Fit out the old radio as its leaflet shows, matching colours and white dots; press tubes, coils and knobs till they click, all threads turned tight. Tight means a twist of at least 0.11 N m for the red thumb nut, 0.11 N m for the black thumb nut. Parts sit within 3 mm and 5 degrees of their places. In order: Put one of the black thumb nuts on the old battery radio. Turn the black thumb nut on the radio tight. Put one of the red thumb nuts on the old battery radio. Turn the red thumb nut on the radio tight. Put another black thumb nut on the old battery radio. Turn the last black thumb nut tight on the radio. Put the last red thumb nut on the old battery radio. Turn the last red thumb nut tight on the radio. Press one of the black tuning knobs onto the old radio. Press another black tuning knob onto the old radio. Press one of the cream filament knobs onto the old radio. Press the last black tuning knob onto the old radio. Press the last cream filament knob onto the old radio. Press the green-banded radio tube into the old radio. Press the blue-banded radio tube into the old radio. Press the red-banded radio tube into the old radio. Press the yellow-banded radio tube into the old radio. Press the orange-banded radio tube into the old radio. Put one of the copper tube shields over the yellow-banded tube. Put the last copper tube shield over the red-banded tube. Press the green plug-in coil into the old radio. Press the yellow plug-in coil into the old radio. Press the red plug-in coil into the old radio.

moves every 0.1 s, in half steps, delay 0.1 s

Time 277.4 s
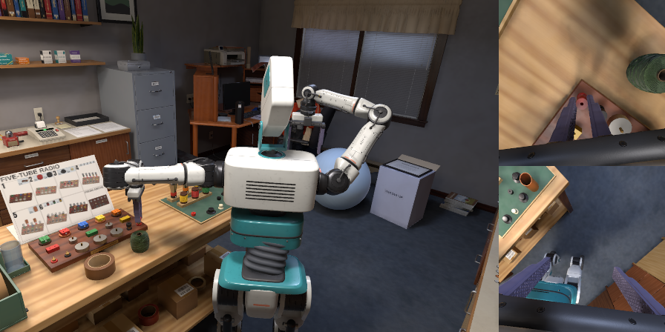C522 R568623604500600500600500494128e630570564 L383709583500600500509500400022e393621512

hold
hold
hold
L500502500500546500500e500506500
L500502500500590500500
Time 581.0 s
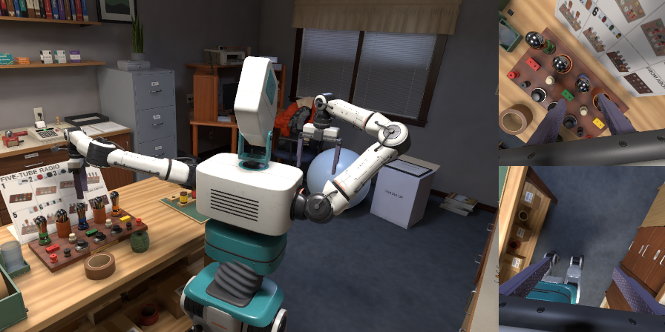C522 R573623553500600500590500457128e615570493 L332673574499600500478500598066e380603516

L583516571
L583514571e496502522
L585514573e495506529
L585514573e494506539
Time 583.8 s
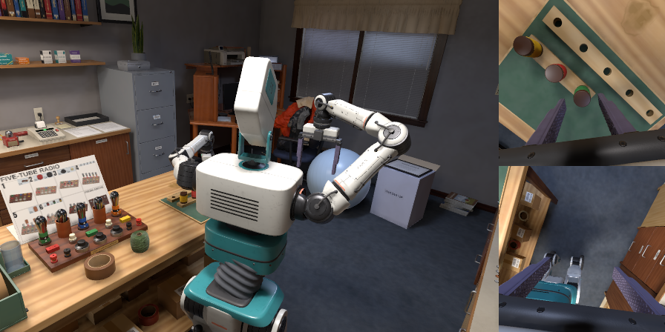C522 R573623553500600500590500457128e615570493 L450699674500600499480501598066e429639602

hold
L500516500502500500494
L498532500
L498540500
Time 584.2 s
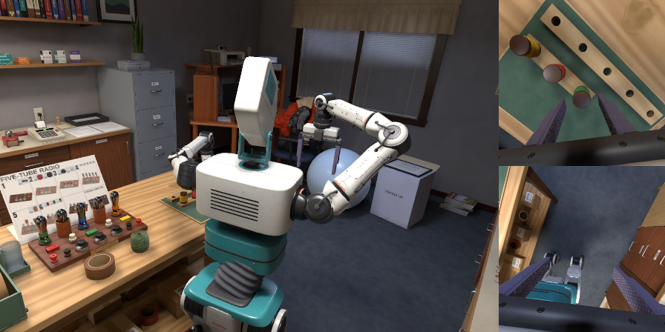C522 R573623553500600500590500457128e615570493 L450701674500600500480500598062e429640602

L500540500500500500494
L500534498
L500524500
L500514500
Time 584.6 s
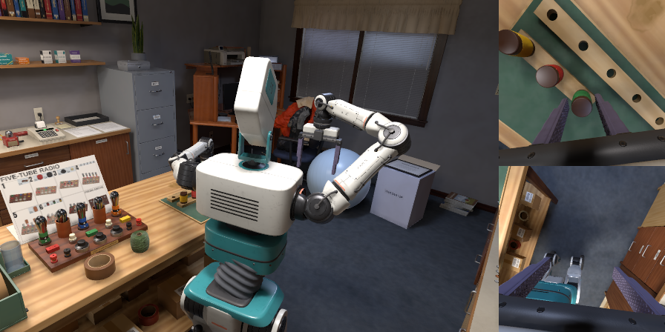C522 R573623553500600500590500457128e615570492 L450709674500600500480500598054e429643601

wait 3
L500500500500500500460
L500500500500500500460
L500500500500500500460
hold
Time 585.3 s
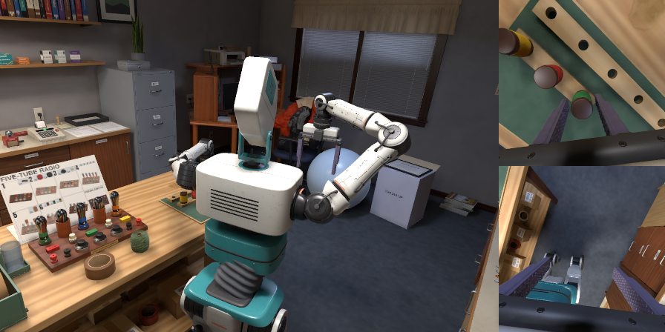C522 R573623553500600500590500457128e615570493 L450710674500600500480500598054e429644601

L500500500500500500460
L500500500500500500490
L500484500500500500490
L500458500500500500490
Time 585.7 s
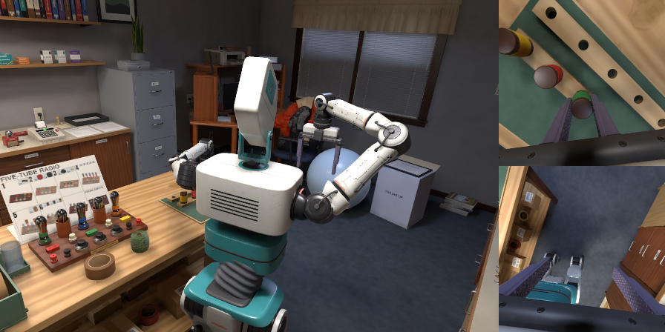C522 R573623553500600500590500457128e615570493 L450710674500600500480500598036e429644601

L500434500
L498422496
L487420487
L471424471
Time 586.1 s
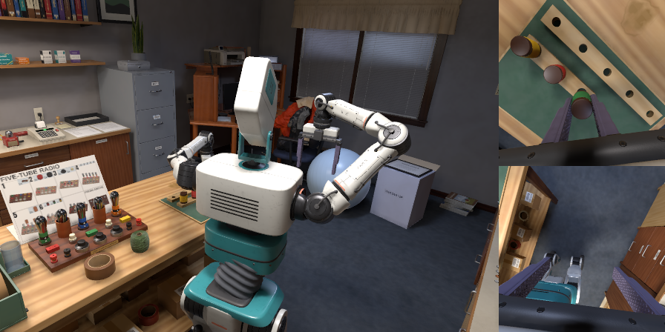C522 R573623553500600500590500457128e615570493 L450697673500600501480499598036e428639602

L451444450
L436474434
L429494424
L427502422
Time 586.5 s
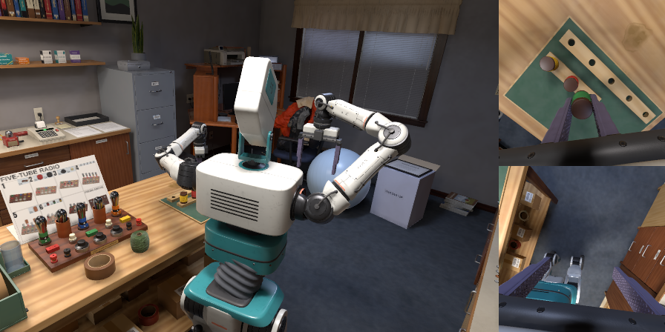C522 R573623553500600500590500457128e615570493 L440685664499600502480498598036e413636595

L425504423
L425504423
L424506421
L426504420
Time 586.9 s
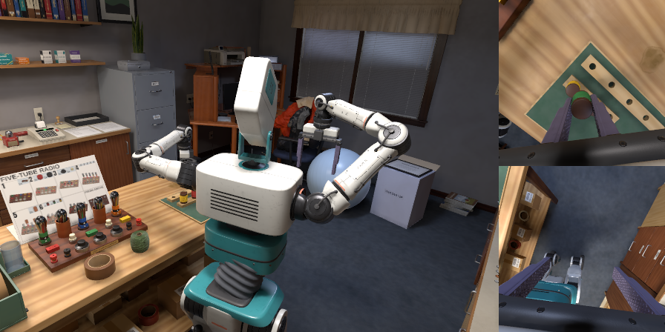C522 R573623553500600500590500457128e615570493 L423686647499600501480499598036e393632578

L427504422
L425504423
L425504423
L425502423
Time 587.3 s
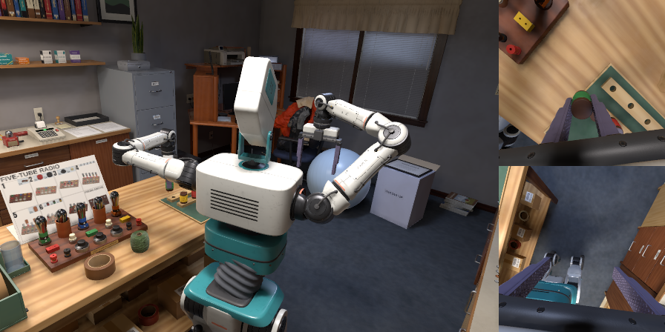C522 R573623553500600500590500457128e615570493 L407687629500600501480499598036e382617558

L425502425
L427504424
L427504424
L425502423e501478428
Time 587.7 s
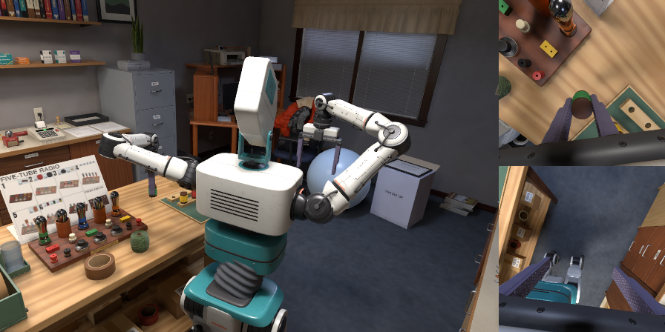C522 R573623553500600500590500457128e615570493 L390688612500600501480499598036e379603539

L425502423498500500500
L427504422
L425504423
L425502425
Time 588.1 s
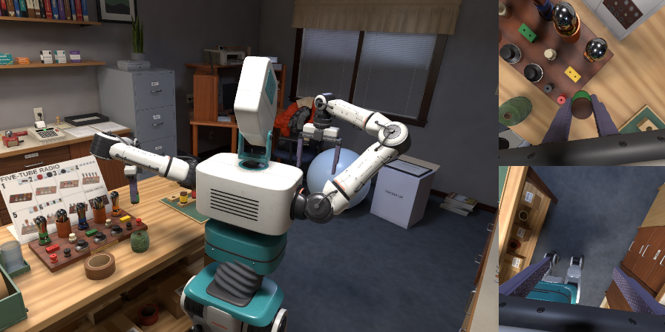C522 R573623553500600500590500457128e615570493 L374689595500600500480500598036e380599524

L425502425
L425504423e509508449
L427504422e508514453
L427504424
